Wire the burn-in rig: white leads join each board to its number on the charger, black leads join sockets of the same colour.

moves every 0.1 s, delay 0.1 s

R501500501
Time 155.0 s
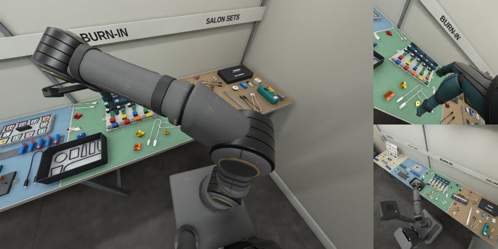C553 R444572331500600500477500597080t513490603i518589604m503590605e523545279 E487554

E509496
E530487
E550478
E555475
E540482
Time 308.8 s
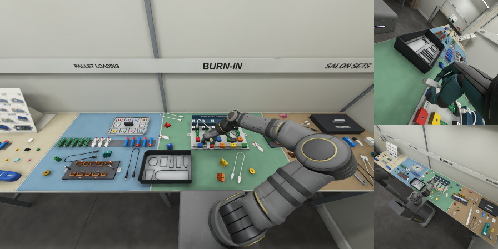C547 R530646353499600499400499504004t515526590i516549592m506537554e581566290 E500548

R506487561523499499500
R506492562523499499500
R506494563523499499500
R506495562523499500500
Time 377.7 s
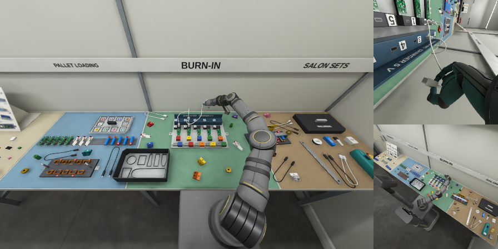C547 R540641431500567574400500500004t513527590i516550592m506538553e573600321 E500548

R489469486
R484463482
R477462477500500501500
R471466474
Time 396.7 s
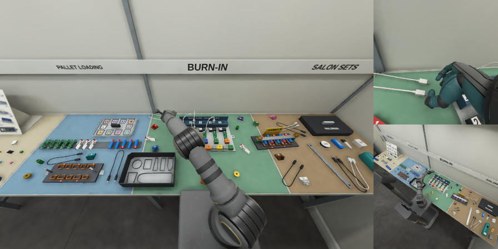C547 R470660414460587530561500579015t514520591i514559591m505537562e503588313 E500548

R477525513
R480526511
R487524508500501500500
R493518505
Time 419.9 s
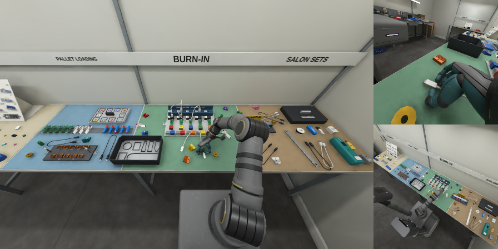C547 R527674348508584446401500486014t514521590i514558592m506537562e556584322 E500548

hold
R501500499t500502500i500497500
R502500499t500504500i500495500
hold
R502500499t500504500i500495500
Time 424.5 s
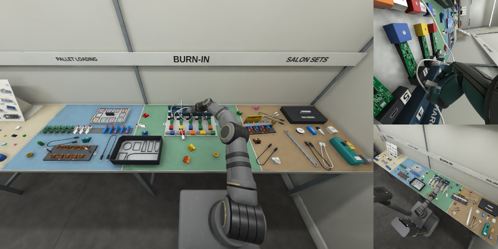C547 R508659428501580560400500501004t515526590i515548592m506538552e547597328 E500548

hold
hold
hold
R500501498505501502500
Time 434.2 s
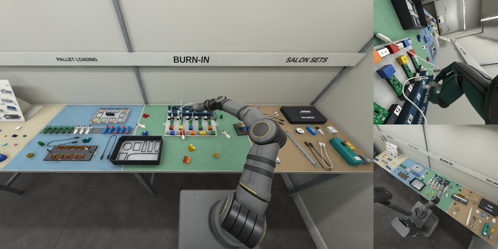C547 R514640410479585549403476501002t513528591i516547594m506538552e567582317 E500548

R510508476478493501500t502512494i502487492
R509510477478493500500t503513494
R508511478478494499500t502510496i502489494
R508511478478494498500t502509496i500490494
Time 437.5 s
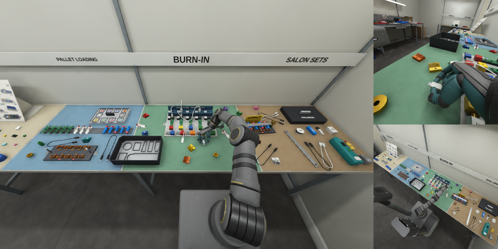C547 R528671367501579439400501500003t512527591i515547594m506538552e558601327 E500548

R500507499
R500507500
R500506500
R500504500
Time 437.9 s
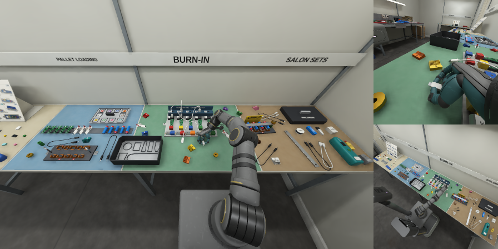C547 R528673366501579439400501500003t512527591i515547594m506538552e557603328 E500548

hold
hold
hold
R501500500t501506498i501493497
R501501500t501502499i501498499
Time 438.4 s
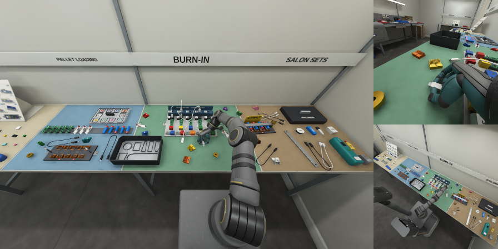C547 R528674366501579439400501500003t512527591i515547594m506538552e557604328 E500548

Rt500499500i500501500
R500501500501500500500t500499500
R500501502503500500500t500498500i500501499
R500500504505499501500t500498500i500502499
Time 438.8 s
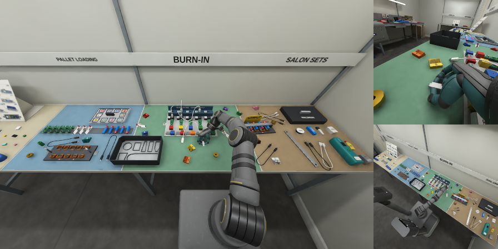C547 R528674366501580439400501500005t512526591i515549594m506538552e557604328 E500548

R500500506508497501500t500494500i499507499m500500502
R500499507510496501500t500490500i499510498m500499505
R500499508510496501500t501490500i499507498
R500499507509497501500t501494499m500500505
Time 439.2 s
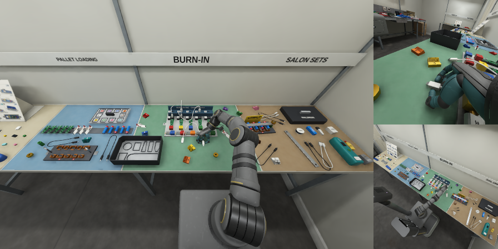C547 R528675369502585448400500497016t512518591i514557592m506537555e558602327 E500548

Rt501502500m499500505
R500499502503499500500t501506500i500499500
Rm500499503
R501500500m500500502
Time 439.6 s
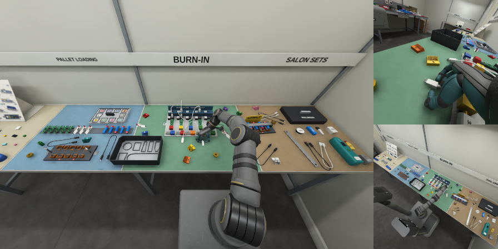C547 R528675371502588453400500494016t514519591i514558591m505537561e558600327 E500548

hold
hold
hold
hold
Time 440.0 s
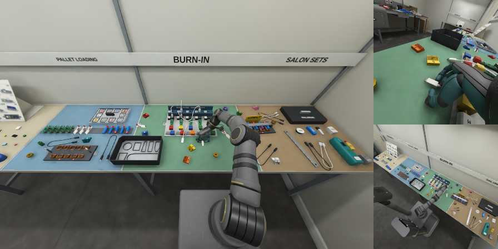C547 R528675371503588453400500494014t514521591i514558592m505537562e558600327 E500548

R499500501501501500500
R498501501502502500500
R498501501
hold
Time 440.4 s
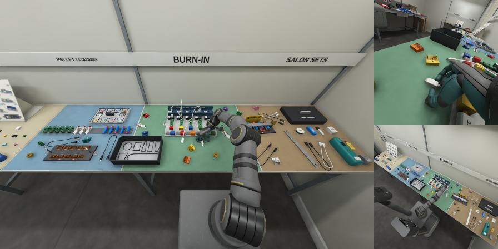C547 R527675371502589455400500496014t514521591i514558592m505537562e558600327 E500548

hold
R499500500t500502500i500497500
R499500500501499500500t500504500i500495500
hold
R499500500t500504500i500495500
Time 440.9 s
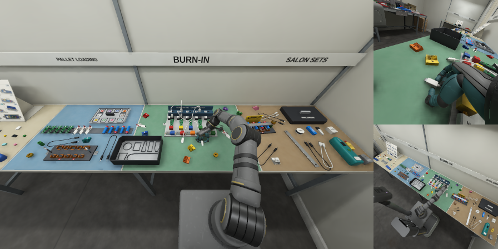C547 R527675371502589455400500495011t514522591i514554592m505537562e558599327 E500548

Ri501495500
Rt500503500i501495500
Rt500503500i501495500
Rt500503500
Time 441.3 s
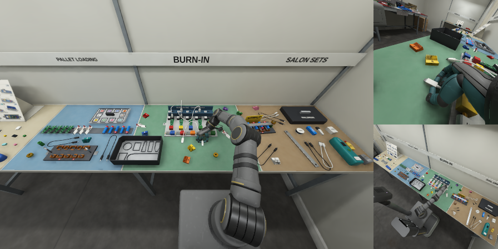C547 R527675371502590456400500495005t515525591i515549592m505537562e558599327 E500548

Rt500502498i500496498
R500498500t501508495i502491494m500500498
R500490500t502515492i503485491m500500497
R501478500501500500500t501512495i502489494
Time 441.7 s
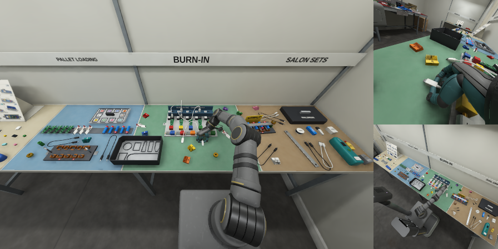C547 R527675371502590456400500495003t515526590i517547591m505537561e558599327 E500548

R501464499507500501500t500507497i500493496m500500497
R501455498514501503500i502492496m500500497
R500451500520501504500
R498452503522501504500m500500497
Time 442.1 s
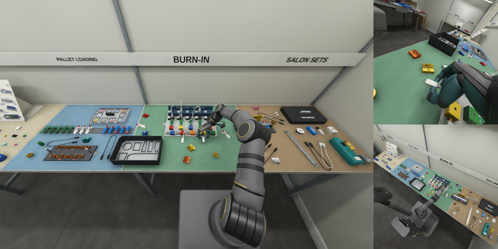C547 R527663371500594466400499496003t514527590i516547592m505537558e560589323 E500548

R495456513522500503500
R492461523522500502500
R489470533522501502500m500500498
R487479539523501502500
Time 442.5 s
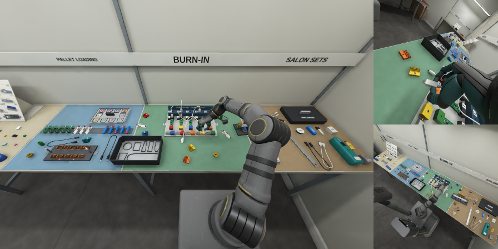C547 R525648377497600493400497495003t514526590i517547592m505537555e563574314 E500548

R486487543523501502500t502509497i500492495m500500498
R484491544523501501500t502510496i500490494m500501499
R484493546523502500500t502512495i501489493m500501499
R484494546523502500500t502513494i501488492
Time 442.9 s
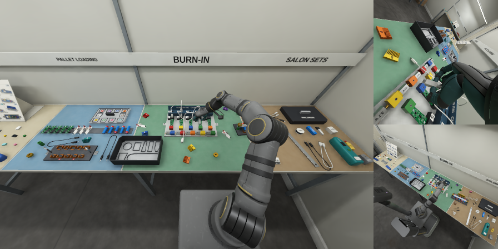C547 R519643393495598520400496496003t514526590i519547592m505538553e561574314 E500548

R484496547523503499500t503515493i500487491
R483499547523503499500t503516492i502485490
R483506548522503498500
R484514547520503498500
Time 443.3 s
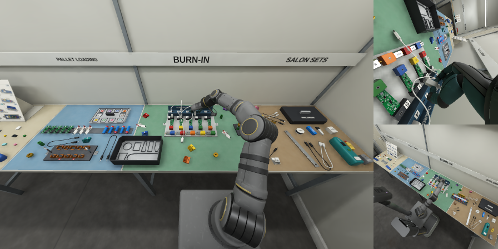C547 R513641411497588547400498498002t514527590i516547592m505538553e558578318 E500548

R486526542514502499500
R489536534
R493539523
R496535514
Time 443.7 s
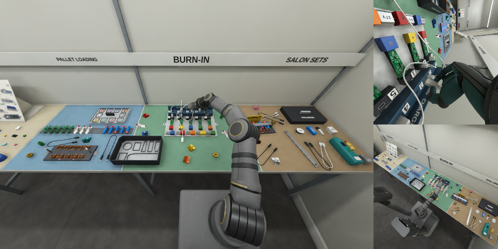C547 R509650426499580559400500500002t515527590i516547592m505538553e553590325 E500548

R498525506
R499517502t502511494i502489493
R500509500t501507497i501493496
hold
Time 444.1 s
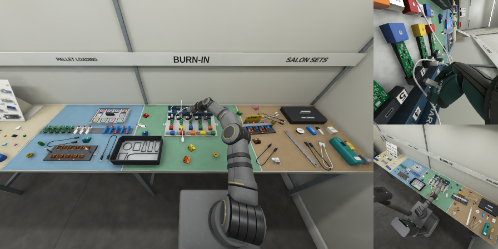C547 R508659428500580560400500500003t515527590i515547592m505538553e550600329 E500548

hold
hold
hold
R501501498506501500500
R500502497512501500500
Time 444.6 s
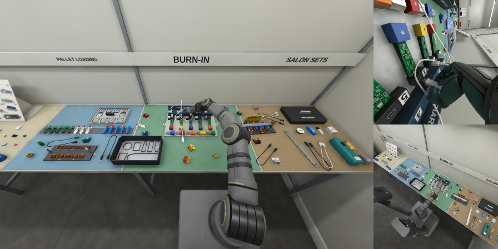C547 R508659428500580560400500500003t515527590i516547592m505538553e550600329 E500548

R501502496516501500500
R500501495517501500500
R500502495517501501500
R500502495516501501500
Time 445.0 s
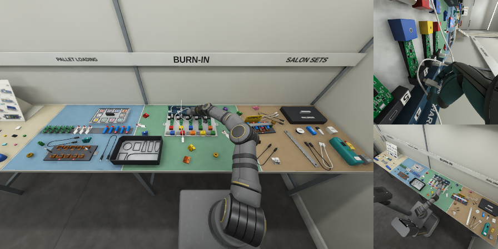C547 R508660428501569572400500501003t515527590i516547592m505538553e558598327 E500548

R501502497511501501500
R501502499
hold
hold
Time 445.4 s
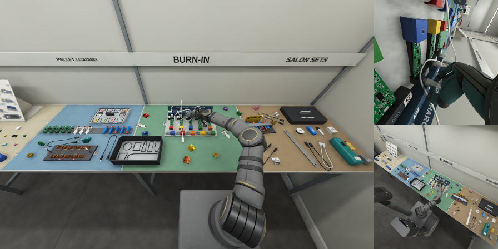C547 R508661427501558581400499502003t515527590i516547592m505538553e566602325 E500548

hold
R500500501498500501500
R500501501496500502500
R500502501t500507497
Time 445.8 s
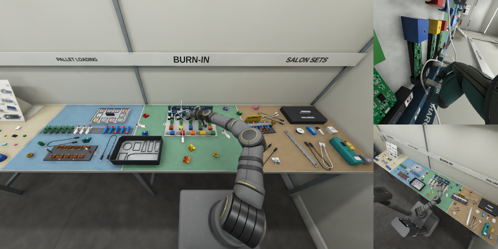C547 R508661427501559581400498502003t515527590i516547592m505538553e566602325 E500548

R501502500i501494497
R501502498
R501502497499501500500t501506497
R501503497500503501500t501507497i501492496
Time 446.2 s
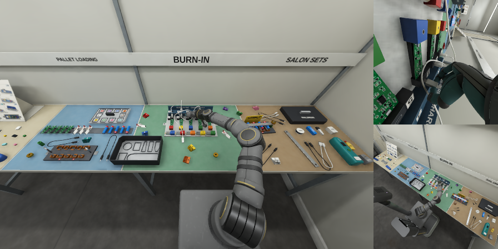C547 R508662427500561579400497502003t513527590i516547592m505538553e565602325 E500548

R502503498500505502500t501509496i501491495
R502504500500506503500t502510496i501490494
R502504500500506503500t502511495i502489493
R502505500500506504500t503512495i502488493
